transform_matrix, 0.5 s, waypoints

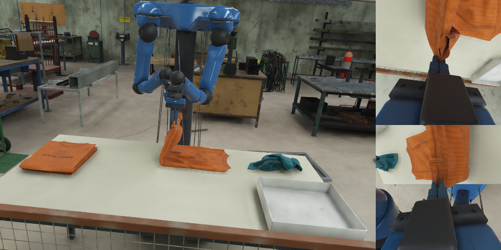R 279 6 250, 26 36 -90, 5 -93 -36, 6. L 488 13 254, 25 0 -97, 0 100 0, 7. Base. Camera 1822 151 736, -94 -5 -35, -7 100 6
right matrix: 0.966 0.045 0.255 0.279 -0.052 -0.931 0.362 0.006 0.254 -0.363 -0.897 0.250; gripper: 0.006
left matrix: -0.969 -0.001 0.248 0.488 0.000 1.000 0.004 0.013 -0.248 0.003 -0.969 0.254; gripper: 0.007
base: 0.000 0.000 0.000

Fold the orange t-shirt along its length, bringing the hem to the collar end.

right matrix: 0.966 0.045 0.255 0.279 -0.052 -0.930 0.364 0.005 0.254 -0.364 -0.896 0.251; gripper: 0.004
left matrix: -0.969 -0.001 0.249 0.488 0.000 1.000 0.003 0.011 -0.249 0.003 -0.969 0.254; gripper: 0.005
base: 0.000 0.074 -0.002
